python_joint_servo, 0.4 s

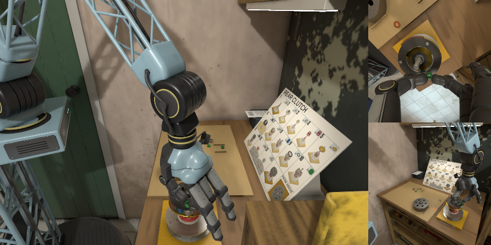R joints 44 31 -6 111 6 36 7, 469 -466 147, 3 -3 -100, 49 -87 3, 6, tips 0 -16 158, 30 101 173, 0 14 160, -30 101 173. Torso joints 530. Camera 329 -831 570, 31 83 -46, 93 -37 -4
arm.servo_j([0.763, 0.534, -0.112, 1.941, 0.102, 0.635, 0.114])
arm.gripper.move(0.006)
arm.move_thumb(0.000, -0.016, 0.158)
arm.move_index(0.030, 0.101, 0.173)
arm.move_middle(0.000, 0.014, 0.160)
arm.move_ring(-0.030, 0.101, 0.173)
torso.move(0.530)

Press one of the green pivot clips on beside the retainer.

arm.servo_j([0.764, 0.548, -0.110, 1.943, 0.104, 0.620, 0.112])
arm.gripper.move(0.000)
arm.move_thumb(0.000, -0.014, 0.157)
arm.move_middle(0.000, 0.009, 0.158)
